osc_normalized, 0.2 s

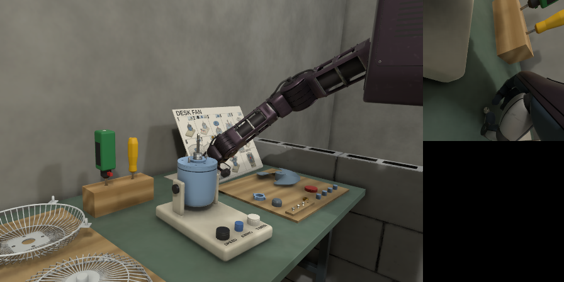R 611 -13 9, 26 -24 -94, 68 74 0, 6, tips 14 26 90, 15 53 91, 5 36 62, -8 34 55, -18 33 50. Base. Camera -21 635 363, 64 -74 -20, -75 -66 4

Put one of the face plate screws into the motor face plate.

[-0.003, 0.002, -0.034, 0.000, 0.000, 0.000, 0.85, 0.000, 0.000, 0.000, 0.000, 0.000, 0.000, 0.000, 0.000, 0.000, 0.000, 0.000, 0.000, 0.000, 0.000, 0.000, 0.000, 0.000, 0.000]
